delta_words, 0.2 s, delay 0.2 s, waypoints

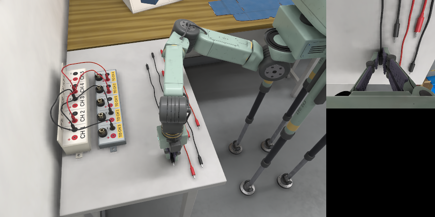R 25 754 391, 1 100 0, 98 -1 22, 10. Base. Camera 772, 0 79 61, 100 0 0

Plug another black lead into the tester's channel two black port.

R up 15 tipaway 1 close 2 B500500500
